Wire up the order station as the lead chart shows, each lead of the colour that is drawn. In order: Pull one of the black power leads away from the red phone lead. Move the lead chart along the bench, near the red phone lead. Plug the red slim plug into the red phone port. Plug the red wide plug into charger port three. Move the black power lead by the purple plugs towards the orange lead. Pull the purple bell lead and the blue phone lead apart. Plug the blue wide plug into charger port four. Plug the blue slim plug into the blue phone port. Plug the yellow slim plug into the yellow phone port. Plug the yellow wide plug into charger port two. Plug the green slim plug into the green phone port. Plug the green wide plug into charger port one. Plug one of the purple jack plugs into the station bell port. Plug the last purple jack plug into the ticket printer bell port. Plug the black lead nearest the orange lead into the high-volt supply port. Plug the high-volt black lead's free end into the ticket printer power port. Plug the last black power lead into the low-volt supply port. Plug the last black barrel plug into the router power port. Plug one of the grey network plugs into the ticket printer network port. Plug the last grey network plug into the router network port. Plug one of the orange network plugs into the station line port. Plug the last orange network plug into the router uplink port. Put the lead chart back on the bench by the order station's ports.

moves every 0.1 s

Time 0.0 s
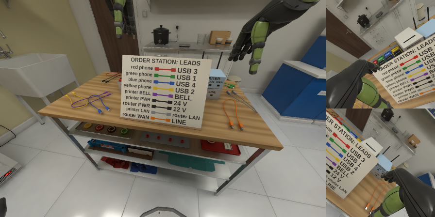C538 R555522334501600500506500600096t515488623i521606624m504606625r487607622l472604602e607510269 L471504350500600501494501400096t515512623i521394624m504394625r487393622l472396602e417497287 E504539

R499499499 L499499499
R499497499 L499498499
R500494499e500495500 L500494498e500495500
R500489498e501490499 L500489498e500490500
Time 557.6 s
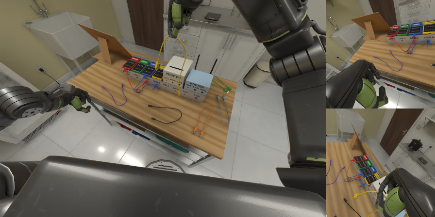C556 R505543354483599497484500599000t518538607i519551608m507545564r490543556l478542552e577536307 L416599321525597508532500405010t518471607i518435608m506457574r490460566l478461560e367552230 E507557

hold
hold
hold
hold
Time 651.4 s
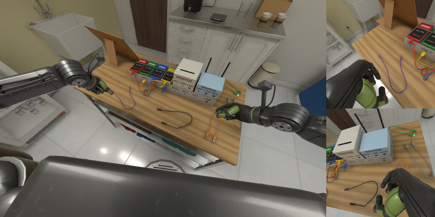C556 R559605314423563510547545576010t517529606i518564608m506543574r490540566l479539560e633553235 L429605345540591508565478428009t518471606i518435607m506457574r490460566l479461560e371549273 E507557

R548495482506495475500 L480495465506515504500
R548494481505495475500 L481493465506516506500
R547492482505495475500e495481463 L482492468506516507500
R546490482504495476500e492484465 L483492470505515507500
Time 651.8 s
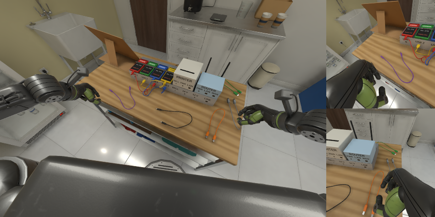C556 R581603307451586512554519582010t517529606i518564608m506543574r490540566l479539560e632543219 L420602331533594508548491413009t517471606i518435607m506457574r490460567l479461560e365547250 E507557

R543489483503496477500 L485493473504513507500e498499454
R537490485502496480500 L488493477504511506500e501501460
R528493489501497485500 L491495483503509505500e502502468
R520495494501498489500 L493496488502507504500
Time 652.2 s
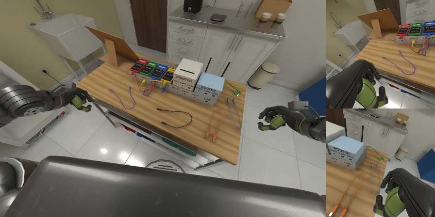C556 R597600301475596513552502585010t517529606i518564608m506543574r490540566l479539560e628537207 L415599322525596509534500406009t517471606i518435607m506457574r490460567l479461560e366547233 E507557

R510498498 L496498495
hold
L500500501500500500500
hold
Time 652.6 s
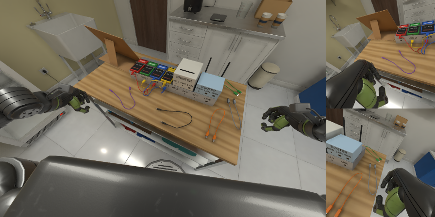C556 R599599301477597513552501586010t517529606i518564608m506543574r490540566l479539560e627536205 L414599321524597509532501405009t517471606i518435607m506457574r490460567l479461560e366547230 E507557

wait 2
R500500501 L500500501
L499500502
R500500501
hold
